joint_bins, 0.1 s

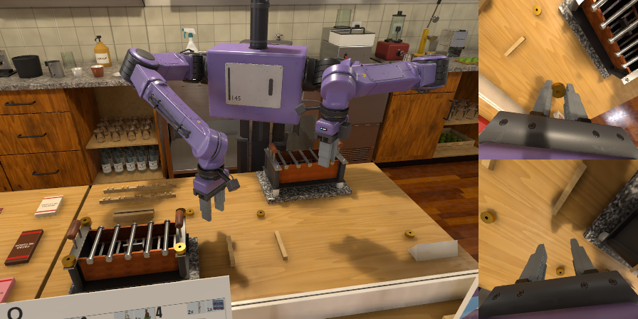R joints 105 14 58 86 87 76 -25, 511 -30 79, 0 0 -100, 92 -38 0, 44. L joints 125 73 64 130 -42 -110 154, 385 263 217, 0 0 -100, -90 43 0, 25. Torso joints 751. Base. Camera 1159 210 636, -84 -21 -49, -24 97 0

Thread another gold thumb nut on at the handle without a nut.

129 128 128 129 128 128 129 120 128 129 128 129 128 128 128 0 128 127 128 129
